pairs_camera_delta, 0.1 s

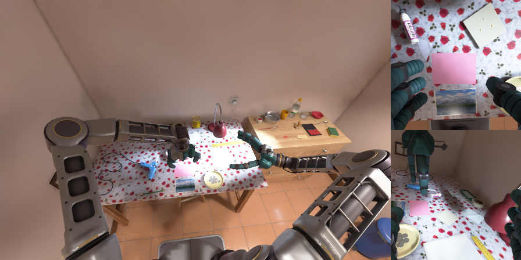R 283 135 1046, -92 -22 32, 34 -84 42, 202, tips 0 -119 232, 37 116 235, 0 116 235, -37 116 235. L -78 212 1088, -1 53 85, 100 -3 4, 119, tips 0 75 232, 37 -72 234, 0 -72 234, -37 -72 234. Camera 1820, 0 -70 -72

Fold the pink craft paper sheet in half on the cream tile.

R: position x=+0 y=+0 z=+0 rotation rx=+0.2 ry=-0.4 rz=+0.0 | L: position x=+0 y=+14 z=+14 rotation rx=+0.0 ry=+0.0 rz=+0.0 grip=+1 thumb thumb_x=+0 thumb_y=+1 thumb_z=+0 index index_x=+0 index_y=+0 index_z=+0 middle middle_x=+0 middle_y=+0 middle_z=+0 ring ring_x=+0 ring_y=+0 ring_z=+0
